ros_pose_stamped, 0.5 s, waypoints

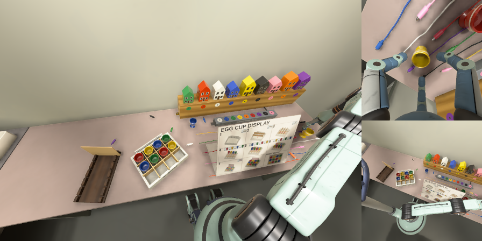R 285 -645 83, 1 -3 -100, 96 28 0, 70, tips 0 -42 147, 37 21 147, -38 22 146. Base. Camera 47 197 685, 59 -11 -80, -18 -98 0
pose: {position: {x: 0.2846, y: -0.6451, z: 0.0833}, orientation: {x: 0.599, y: 0.801, z: -0.009, w: 0.015}}
gripper: {position: 0.0703}
thumb: {thumb_x: 0.0000, thumb_y: -0.0425, thumb_z: 0.1467}
index: {index_x: 0.0374, index_y: 0.0214, index_z: 0.1466}
middle: {middle_x: -0.0381, middle_y: 0.0220, middle_z: 0.1464}
base: {forward: 0.0000, left: 0.0000, turn_left: 0.000}

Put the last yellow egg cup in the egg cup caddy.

pose: {position: {x: 0.2829, y: -0.6468, z: 0.0604}, orientation: {x: 0.595, y: 0.803, z: -0.010, w: 0.015}}
gripper: {position: 0.0549}
thumb: {thumb_x: 0.0000, thumb_y: -0.0333, thumb_z: 0.1467}
index: {index_x: 0.0303, index_y: 0.0177, index_z: 0.1466}
middle: {middle_x: -0.0310, middle_y: 0.0180, middle_z: 0.1465}
base: {forward: 0.0000, left: 0.0002, turn_left: 0.000}
